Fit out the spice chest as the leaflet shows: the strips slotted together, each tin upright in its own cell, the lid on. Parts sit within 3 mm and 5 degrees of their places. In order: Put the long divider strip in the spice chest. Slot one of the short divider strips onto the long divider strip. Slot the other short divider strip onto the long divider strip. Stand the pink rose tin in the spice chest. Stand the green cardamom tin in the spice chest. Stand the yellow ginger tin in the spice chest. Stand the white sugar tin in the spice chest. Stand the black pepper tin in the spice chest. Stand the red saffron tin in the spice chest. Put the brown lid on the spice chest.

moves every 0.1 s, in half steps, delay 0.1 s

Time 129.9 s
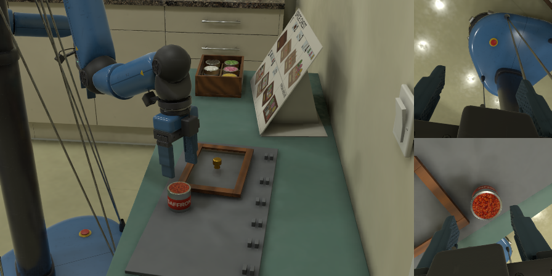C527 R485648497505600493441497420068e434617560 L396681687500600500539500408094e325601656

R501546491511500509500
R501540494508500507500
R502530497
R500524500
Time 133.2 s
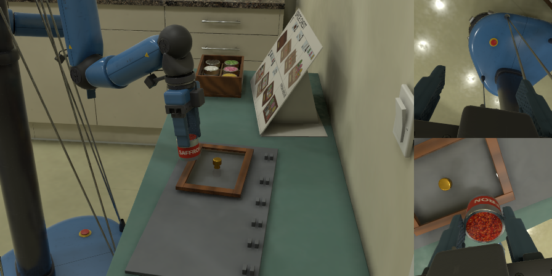C527 R490645528514599489463495407050e422620576 L396681687500600500539500408094e325601656

R511496611502476497500
R511496611504476498500
R512498612504476500500
R512498612505476499500
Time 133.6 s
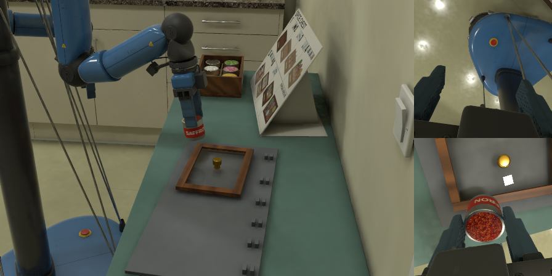C527 R492644552517598493480496402050e414620581 L396681687500600500539500408094e325601656

R511496611505476499500
R511496611504474498500
R511496611504474498500
R511496611505476499500
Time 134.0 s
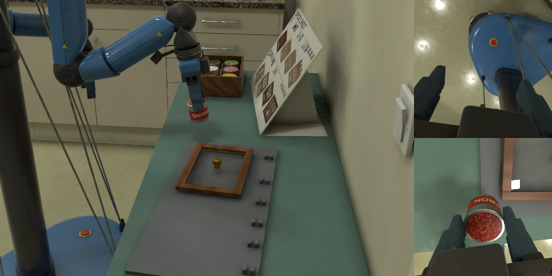C527 R495643576519598498498498400050e412620579 L396681687500600500539500408094e325601656

R512496612505476499500
R512496612505476499500
R512496612504476500500
R511496611504476500500
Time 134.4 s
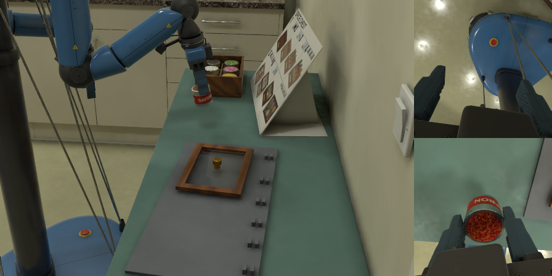C527 R498642600520598504516501401050e417620578 L396681687500600500539500408094e325601656

R511496611504476500500
R510496613502476501500
R510496613501476503500
R511496611501476503500
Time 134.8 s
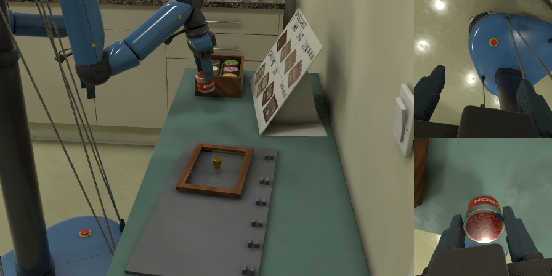C527 R500641624519598509534502406050e427620584 L396681687500600500539500408094e325601656

R511494611500476504500
R511494611497476505500
R509496610494476506500
R507498602488478512500
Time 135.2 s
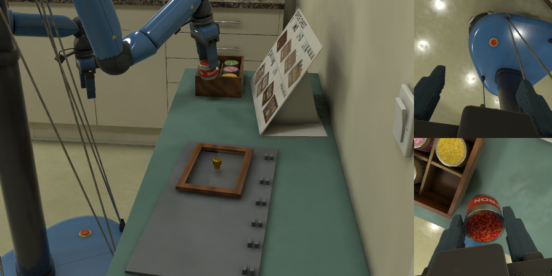C527 R502640648514599511550502413050e439616596 L396681687500600500539500408094e325601656

R505502589485480517500
R503508562486486515500
R501514533489492510500
R500508512
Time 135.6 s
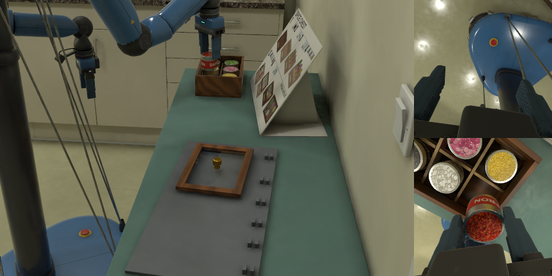C527 R504641667502600502562500421050e450608611 L396682687500600500539500408094e325601656

hold
hold
R500500500
R502502501
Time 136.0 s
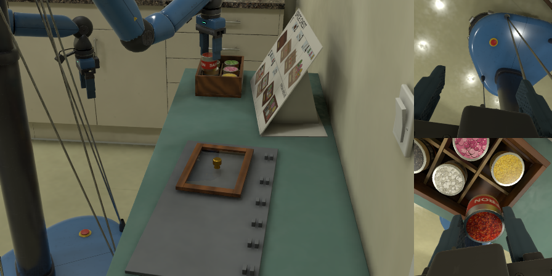C527 R504642668501600500563500422050e451607613 L396681687500600500539500408094e325601656

R501514503
R501526503501500503500
R500538500
R502544501
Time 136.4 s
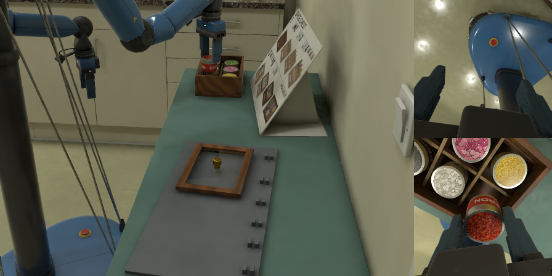C527 R504645669500600500563500422050e451607613 L396682687500600500539500408094e325601656

R500546500
R500542500501500498500
R500534500
R500526500
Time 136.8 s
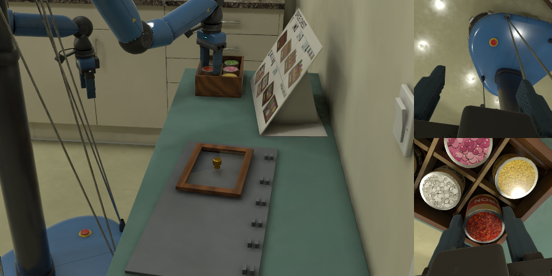C527 R504655669500600500563500422050e450608612 L396681687500600500539500408094e325601656

R500520500
R500514500
hold
R498504499
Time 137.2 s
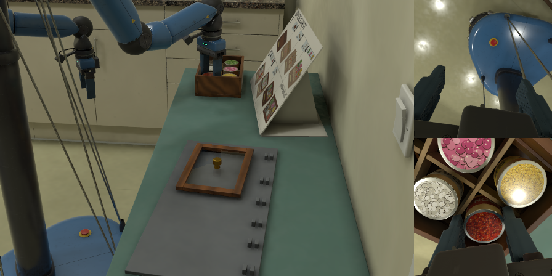C527 R504660669500600500563500422050e449608611 L396681687500600500539500408094e325601656

hold
hold
R500500500500500500500
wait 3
R500500500500500500510
R500500500500500500504
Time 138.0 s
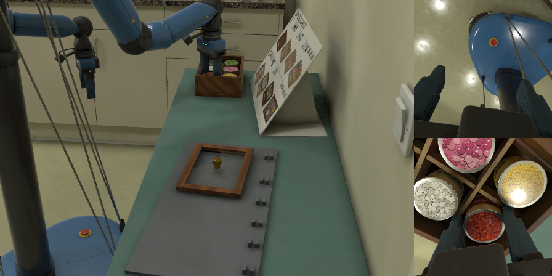C527 R504660669500600500563500422050e449608611 L396681687500600500539500408094e325601656

hold
hold
R500496500
R499486497499500502500
